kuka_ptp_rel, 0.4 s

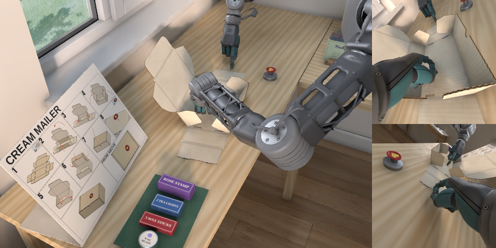R joints 45 72 -79 93 118 -49 -86, 415 -340 21, -2 2 -100, 11 99 2, 0, tips 32 78 95, 29 110 121, 5 40 64, -10 37 59. L joints 43 36 -72 95 67 -51 -27, 461 56 15, -2 6 -100, -24 97 7, 0, tips 32 -78 94, 29 -110 121, 6 -40 64, -10 -38 59. Torso joints 371. Base. Camera 320 1049 873, 16 -74 -66, -98 -19 -2

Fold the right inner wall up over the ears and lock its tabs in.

R: PTP_REL {A1 -1.06, A2 -1.76, A3 0.10, A4 -2.82, A5 0.30, A6 0.01, A7 -1.89}
